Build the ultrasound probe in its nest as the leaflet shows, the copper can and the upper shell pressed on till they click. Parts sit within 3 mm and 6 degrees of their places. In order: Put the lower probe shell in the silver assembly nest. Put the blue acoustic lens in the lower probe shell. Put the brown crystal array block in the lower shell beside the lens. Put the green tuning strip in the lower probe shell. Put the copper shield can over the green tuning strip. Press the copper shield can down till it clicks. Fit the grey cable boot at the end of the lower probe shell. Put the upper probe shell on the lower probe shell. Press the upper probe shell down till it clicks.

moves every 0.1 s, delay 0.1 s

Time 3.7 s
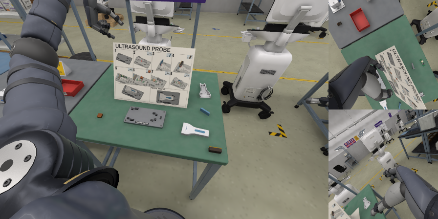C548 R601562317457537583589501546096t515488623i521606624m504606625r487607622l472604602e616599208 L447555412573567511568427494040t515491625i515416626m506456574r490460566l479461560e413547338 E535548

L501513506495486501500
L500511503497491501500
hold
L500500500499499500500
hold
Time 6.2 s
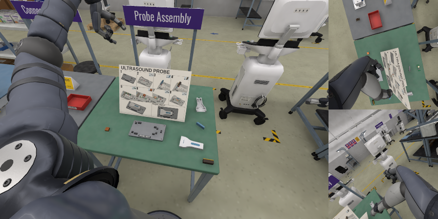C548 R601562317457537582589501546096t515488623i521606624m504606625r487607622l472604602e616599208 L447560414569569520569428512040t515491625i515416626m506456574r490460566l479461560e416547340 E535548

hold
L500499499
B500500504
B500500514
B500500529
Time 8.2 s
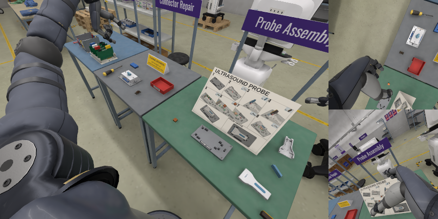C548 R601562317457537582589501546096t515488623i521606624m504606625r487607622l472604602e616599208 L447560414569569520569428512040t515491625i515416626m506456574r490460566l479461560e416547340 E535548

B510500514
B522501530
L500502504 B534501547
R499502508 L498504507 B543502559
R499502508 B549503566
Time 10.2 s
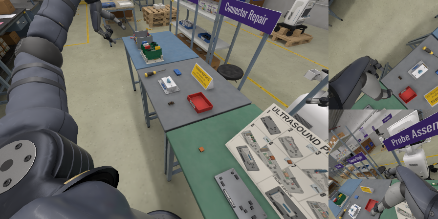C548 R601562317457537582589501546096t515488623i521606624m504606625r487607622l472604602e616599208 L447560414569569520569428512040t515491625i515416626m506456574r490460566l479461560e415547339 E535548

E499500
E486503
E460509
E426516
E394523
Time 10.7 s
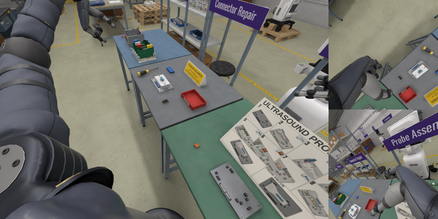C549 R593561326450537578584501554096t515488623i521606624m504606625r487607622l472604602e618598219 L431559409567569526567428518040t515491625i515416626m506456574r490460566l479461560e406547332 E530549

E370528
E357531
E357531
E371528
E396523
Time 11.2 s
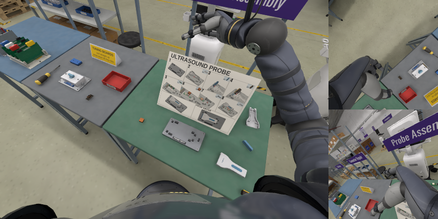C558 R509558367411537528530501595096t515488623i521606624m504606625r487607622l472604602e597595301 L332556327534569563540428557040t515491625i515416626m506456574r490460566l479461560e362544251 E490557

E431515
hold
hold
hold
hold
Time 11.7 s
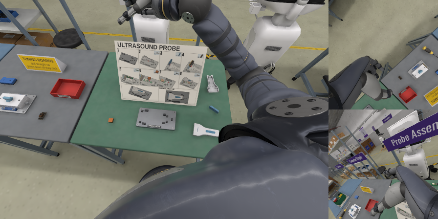C562 R468557365407537500500501600096t515488623i521606624m504606625r487607622l472604602e572594329 L311555273514569571521428566040t515491625i515416626m506456574r490460566l479461560e363543211 E472561

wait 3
Rm500498500
Ri498500500m500481499r500489501l500498501
Ri496500500m500456485r500458494l502476507
Ri495500500m502444462r502436467l506446496
Rm502457456r503448447l507438468
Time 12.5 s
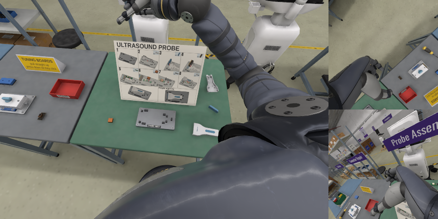C562 R468557365407537499500501600087t515488623i518605624m504574618r487579621l473591608e572594329 L311555273514569571521428566040t515491625i515416626m506456574r490460566l479461560e363543210 E472561

Ri498500500m502481468r502475453l504461454
Rm501495486l501488464
Rm500499493r500500493l501500485
Rt500501500i499499500m500500495r500500497l501500494 Lt500497500
R505503499t500509501i499491501l501500496 L503500501t500493500i500508500
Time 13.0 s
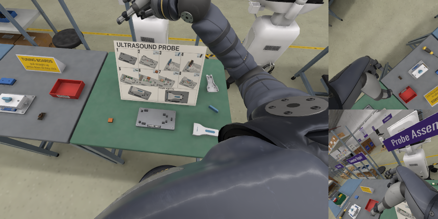C562 R468557365407537499500501600072t515488623i516605624m506543577r490540568l478539563e572594329 L311555273514569571521428566040t515491625i515416626m506456574r490460566l479461560e363543210 E472561

R514507498t500512501i500489501 L508501503500501500500i500510500
R527513496498501502500t500515501i500485501 L514503505499503501500i500504500
R539520495495503505500t500513500i500487500 L520505508499505502500t500497500i500504500
R544523494493504508500t500513500i500487500e553503459 L524506509499506502500t500497500
R543523493492505510500e551500454 L524508509498507502500t501500500
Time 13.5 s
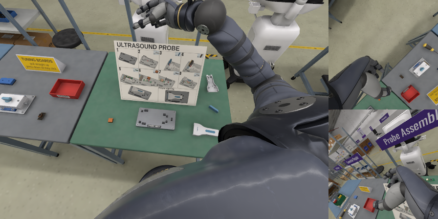C562 R481564363405532501503506600045t515506624i515586625m506544574r490540566l479539560e585596321 L317557276516571569526429566028t515483625i515424626m506456574r490460566l479461560e363545208 E472561

R541523493491506511500t501530496i502472496m500500497r500501498l500500498e547497452 L522509509498508503500t501486498i501515497m500500498r500500498l500500499
R539524493489506512500t500506500i500493500m500500499r500501500l500500499e537503448 L522511510498510503500t500498500i500500499m501500500r500499500l499500500
R539524493487506514500t502526495i503477495m500500498r500501498l500500498e525512442 L523513511498511503500i500498500m500500501r500500501l500500501
R540525494486506516500t499487502i499514502m500500502r500500501l500500501e516516438 L524513511498511504500m500500501r500500501l500500501
R546529494484507519500t499488501e512514431 L528515512498513505500
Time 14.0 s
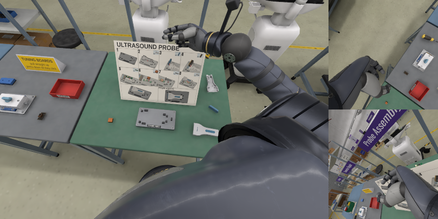C562 R502575360401510507509527596009t516530622i517563623m506544572r490541565l478539558e606598294 L330563281523574563541434563022t515479624i515427625m506457574r490460566l478461560e363548205 E472561

R554535492481508523500 L533518514498515506500
R556537492479509526500i499506500 L535520515498517506500
R554537494479510526500e505492439 L534520515499517506500
R551536496479512526500e488508444 L533521515499517507500
R548536497479514527500 L533522516499518507500
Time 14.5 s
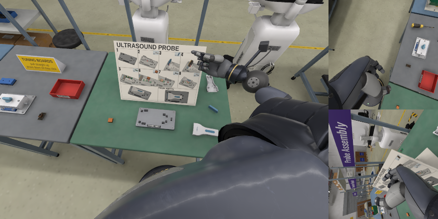C562 R530592357408472526504561579034t515513624i515580626m506544574r490540566l478539559e612599257 L348574288531579553565442550024t515480625i515426625m506457574r490460566l478461560e363552203 E472561

R543536498480515527500 L534522516500519507500
R539534501481517526500 L534522516501519507500
R534533504482519526500 L534523515501518507500
R529532507482521525500 L535523515502518507500
R525530511481522525500 L535522515502519507500e499505505
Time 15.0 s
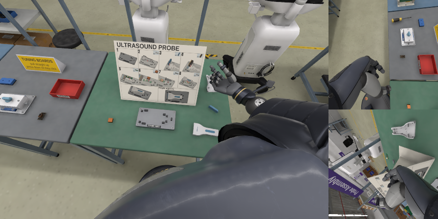C562 R554610359443450565488584554034t515513624i515580625m506544574r490540566l478539559e598608236 L367586296536584542585452523024t515480625i515426625m506457574r490460566l478461560e363555204 E472561

R521527514481521524500e545463528 L534522515503519507500e500505507
R519526516480521523500e549455547 L533522515504518507500e500507508
R517526517478522521500 L534523515504518507500
R513526518476522519500 L533524515504519506500
R510523520474521517500 L532523514505519506500
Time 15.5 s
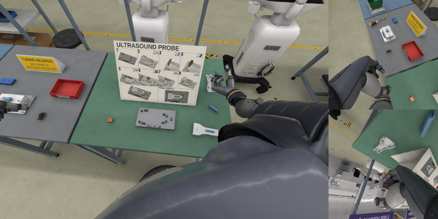C562 R566625368495467594467590529034t515513624i515580625m506544574r490540566l478539559e615592252 L385598303537586534593464489024t515480625i515426625m506457574r490460566l478461560e362559209 E472561

R508521521473521516500 L532523514506518505500
R507520520473521517500 L532523514506518505500
R506519519472520517500 L532524513506518505500
R503518519472519518500 L532523513507518504500
R502516518473518519500 L531523513507518503500e503512510
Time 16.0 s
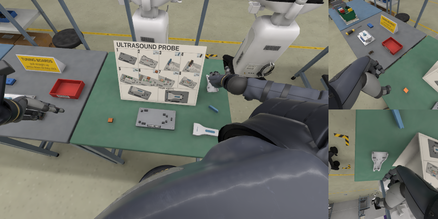C562 R571638379533519592446584502034t515513624i515580625m506544574r490540566l478539559e621576284 L403611311540587530586476455024t515480625i515426625m506457574r490460566l478461560e364566215 E472561

R501513516474516519500e490469541 L529522513507518503500
R502510515474514520500e491490524 L528522512507517502500
R502508514474513521500e490515512 L529523511507517502500
R499509512474512523500e487532508 L530523512507517502500
R497508512474512524500 L529522512507517501500
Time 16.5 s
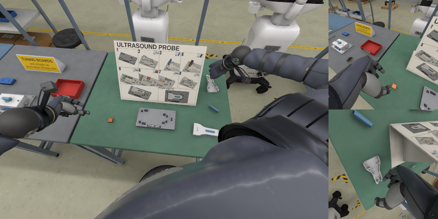C562 R573646386539570559418556487034t515513624i515580625m506544574r490540566l478539559e616569302 L419623317545585526567487427024t515480625i515426625m506457574r490460566l478461560e366574220 E472561

R495508512473512524500 L527522512507517500500
R494507512474511522500 L524521511507515500500
R494507511477510520500 L520518510506513500500
R495507509481509516500 L517515507504510499500
R496507507485508513500 L514512505503508499500
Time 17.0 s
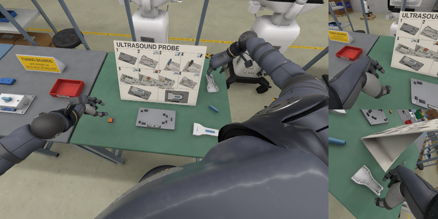C562 R570651390511598514401512489034t515513624i515580625m506544574r490540566l478539559e601587312 L433634323552583522543497410024t515480625i515426625m506457574r490460566l478461560e370582225 E472561

R496508506490506508500 L509510504503506500500
R496508505494504504500 L506507502502504500500
R498506502497502501500 L502504501
hold
hold
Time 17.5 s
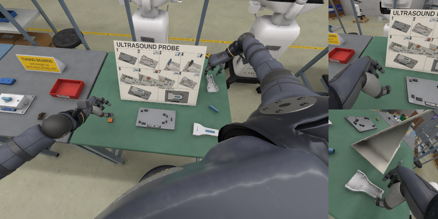C562 R568655392500600500400500496034t515513624i515580625m506544574r490540566l478539559e590591321 L437638324554582521536500407024t515480625i515426625m506457574r490460566l478461560e372585228 E472561

hold
hold
R500502496t500505500i500496500
R501505491i500495500m500500499
R501509489t500503500i500497500m501500500
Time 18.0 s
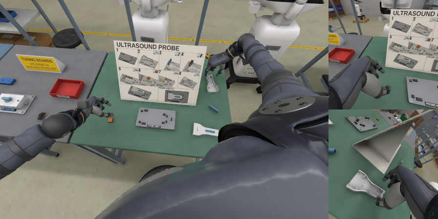C562 R568656391500600500400500496031t515515624i515578626m506544574r490540566l478539559e590591320 L437638324554582521536500407024t515480625i515426625m506457574r490460566l478461560e372585228 E472561

R501514489500501500500t500504500i500496500m500500499
R501516491t500501500i500499500m500500501
R500515495 L500500500
R500512498t500499500i500501500
R500509499
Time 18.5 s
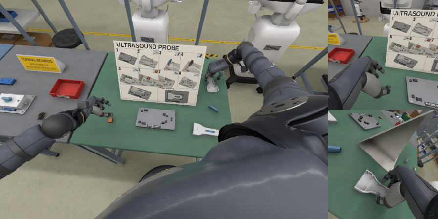C562 R568663387500600500400500497026t515518624i515575626m506543574r490540566l478539559e592594316 L437638324554582521536500407024t515480625i515426625m506457574r490460566l478461560e371585228 E472561

hold
hold
R500500500
Rt500505500i500495500
hold
Rt500505500i500495500
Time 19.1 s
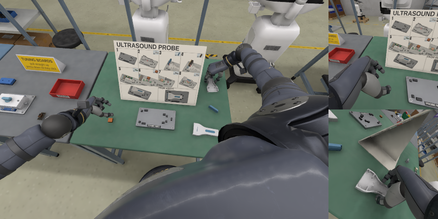C562 R568665387500600500400500497024t515520624i515574626m506544575r490540566l478539559e591595316 L437638324554582521536500407024t515480625i515426625m506457574r490460566l478461560e371585228 E472561

Rt500504500i500494500
Rt500504500i500494500
Rt500501500i500498500
Rt501506499i501494499m500500499r500500499l501500499
Rt501511497i501490497m500500497r500500497l501500497
Rt501513497i501487497
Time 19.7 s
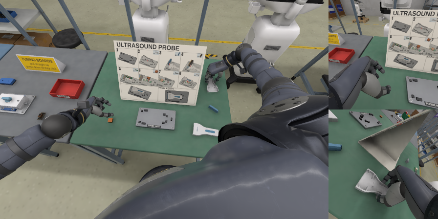C562 R568664387500600500400500497019t515523625i515570626m506544574r490540566l479539559e591595316 L437638324554582521536500407024t515480625i515426625m506457574r490460566l478461560e371585228 E472561

Rm500500497r500500497
Rt501514497i502486497m500500497r500500497l501500498
Rm500500497l501501498
Rm500500497r500500497l500501498
Rm500500497r500500497l500500498
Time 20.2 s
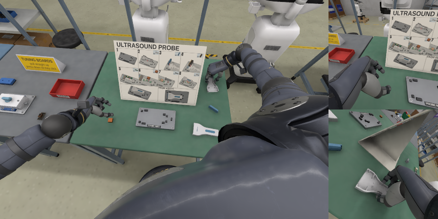C562 R568665387500600500400500497017t515524624i515569626m506544569r490540561l479540555e591595316 L437638324554582521536500407024t515480625i515426625m506457574r490460566l478461560e371585228 E472561

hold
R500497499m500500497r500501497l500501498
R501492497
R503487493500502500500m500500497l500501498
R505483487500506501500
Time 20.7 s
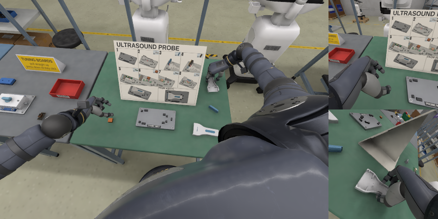C562 R568662386500600500400500497018t515524624i515569626m506544565r490541557l478541552e592595315 L437638324554582521536500407024t515480625i515426625m506457574r490460566l478461560e371585228 E472561

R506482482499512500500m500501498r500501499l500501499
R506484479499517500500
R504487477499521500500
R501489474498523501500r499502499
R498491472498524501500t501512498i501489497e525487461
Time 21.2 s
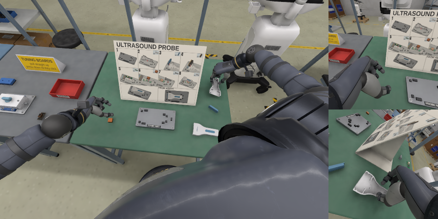C562 R571654375500600499403501526005t516532623i516559624m506545563r490542556l478542551e609588301 L437638324554582521536500407024t515480625i515426625m506457574r490460566l478461560e371585228 E472561

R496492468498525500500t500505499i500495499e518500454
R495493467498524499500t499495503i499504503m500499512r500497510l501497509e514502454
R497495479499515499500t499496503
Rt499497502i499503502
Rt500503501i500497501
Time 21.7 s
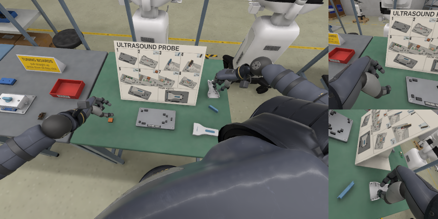C562 R569650362500600497419502558002t515534624i516559625m507543573r490540564l479539559e618585281 L437638325554582521536500407024t515480625i515426625m506457574r490460566l478461560e371585229 E472561

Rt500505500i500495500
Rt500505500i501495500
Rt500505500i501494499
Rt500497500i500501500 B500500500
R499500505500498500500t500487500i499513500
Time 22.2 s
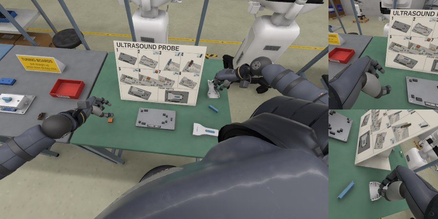C562 R569651362500600496419502558000t515540625i517553626m506544575r490540566l479539560e618585281 L437638324554582521536500407024t515480625i515426625m506457574r490460566l478461560e371585228 E472561

R499501511500494500500t500479500i499522500
R499501516501490500500t500477500i499525500
R500501518501486500500
R499501521501481500500
R499502523501478500500
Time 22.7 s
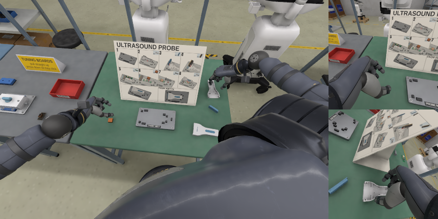C562 R569651369500600497410502543032t515515625i515579626m506544575r490540566l479539560e616585288 L437638324554582521536500407024t515480625i515426625m506457574r490460566l478461560e371585228 E472561

R499503523502479500500
R499504520502481501500
R499504516501483501500
R499504513501486500500
R499505509501491500500
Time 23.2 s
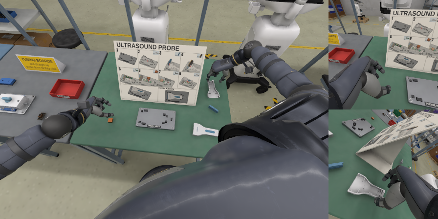C562 R568653380500600499400500509035t515513625i515581626m506544575r490540566l479539560e605590305 L437638324554582521536500407024t515480625i515426625m506457574r490460566l478461560e371585228 E472561

R499506506501494500500
hold
R500501501500499500500
hold
hold
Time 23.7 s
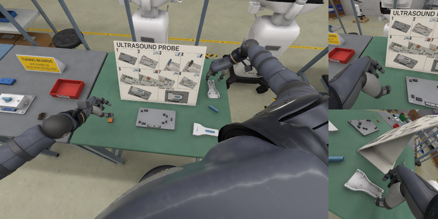C562 R568655382500600500400500501035t515513625i515581626m506544575r490540566l479539560e600592310 L437638324554582521536500407024t515480625i515426625m506457574r490460566l478461560e371585228 E472561

R500502495t500504500i500497500
R500505491m500500499
R500510489t500509499i500492499m500500497r500500498l500500498
R500514489t500501500i500498500m500500499r500500501l500500499
R500516491t500506499i500494499r500500499
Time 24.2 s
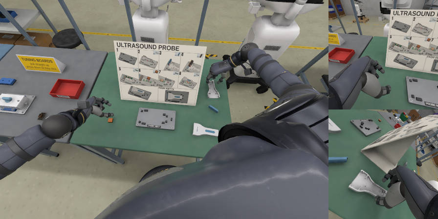C562 R568658379500600500400500501026t515519624i515575625m507544573r490540565l479539559e601593307 L437638324554582521536500407024t515480625i515426625m506457574r490460566l478461560e371585228 E472561

R500515495t500499500i500501500m500500502r500500501l500500501
R500512497
R500508499
R500504500
R500501500
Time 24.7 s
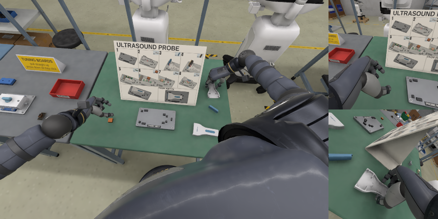C562 R568665377500600500400500501026t515519624i515575625m507544575r490540566l478539560e601596305 L437638324554582521536500407024t515480625i515426625m506457574r490460566l478461560e371585228 E472561

Rl501500500
Rt500504500i500497500
Ri500496500
Rt500504500i500496500
Rt500503500i500496500
Rt500503500i500496500
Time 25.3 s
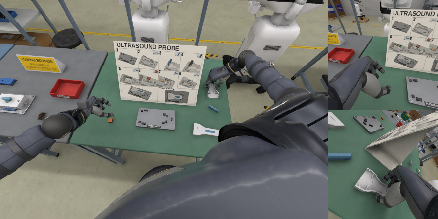C562 R568665377500600500400500501020t515522624i515571625m507544575r490540566l479539559e600596305 L437638324554582521536500407024t515480625i515426625m506457574r490460566l478461560e371585228 E472561

Rt500503500i500496500
Rt500502500i500498500m500500499
Rt500507499i501494499m500500498r500500498l500500498
Rt500512497i501489497m500500497r500500497
Ri501488497m500500497l501500497
Rt501513497i501487497m500500497r500500497
Rm500500497r500500497l501501497
Rm500500497
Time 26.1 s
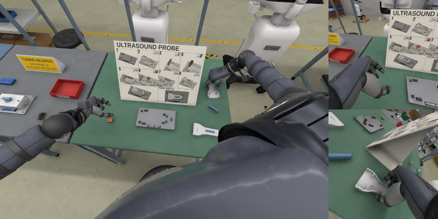C562 R568665377500600500400500501017t515524624i515569625m507544571r490540563l479539557e600596305 L437638324554582521536500407024t515480625i515426625m506457574r490460566l478461560e371585228 E472561

Rm500500497r500500497l500500498
Rm500500497r500501497l500500498
R500499500
R500492499m500500497r500501498l500501498
R499484496500502500500
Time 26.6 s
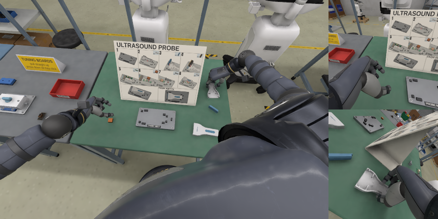C562 R568665377500600500400500501017t515524624i515569625m507544566r490540558l479540553e600596305 L437638324554582521536500407024t515480625i515426625m506457574r490460566l478461560e371585228 E472561

R497478487500505500500
R493475477500509500500m500501498r500501499l500501499
R488476468500513500500e527487465
R483480463499515500500e519501456
R480484460499518500500r499501499e514507452
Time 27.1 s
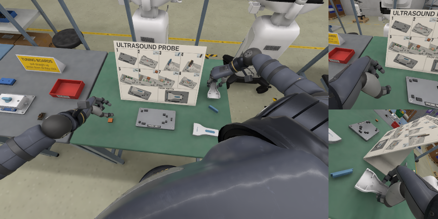C562 R565654368500600500401500513018t515524624i515569625m507545563r490541557l478541551e611589295 L437638324554582521536500407024t515480625i515426625m506457574r490460566l478461560e371585228 E472561

R475486456500523500500e512504450
R469488454500525500500e508504451
R464490456500526501500e500509457
R461492460499526501500e491519463
R459495465499526501500e480531468
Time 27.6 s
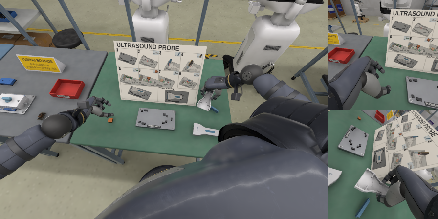C562 R551647345501600500415500552018t515524624i515569625m507545563r490542556l478541551e616592269 L437638325554582521536500407024t515480625i515426625m506457574r490460566l478461560e371585228 E472561

R457498470500527500500e468543472
R454500474500527500500e455550476
R452500478500527500500e443552480
R450502482500526500500e431550483
R448505486500526500500e422545485
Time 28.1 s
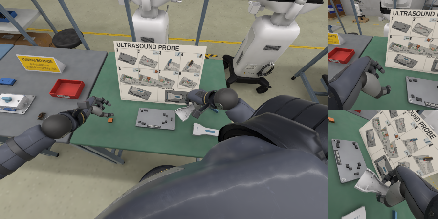C562 R527646329499600500450500586018t515524624i515569625m507545563r490542556l478541551e596615254 L437638324554582521536500407024t515480625i515426625m506457574r490460566l478461560e371585228 E472561

R445507491500526500500e428534498
R445509495500525499500e443523518
R448512499500523499500e454516530
R454514502500519500500e462511533
R464516504500515500500e473506531
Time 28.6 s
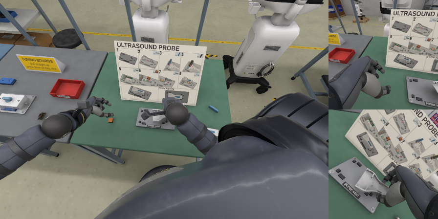C562 R498650325500600500494500600018t515524624i515569625m507545563r490542556l478541551e562632258 L437638325554582521536500407024t515480625i515426625m506457574r490460566l478461560e372585228 E472561

R475516504500510500500e483502523
R486514502500505500500e491501510
R494510500500502500500
R499505500
hold
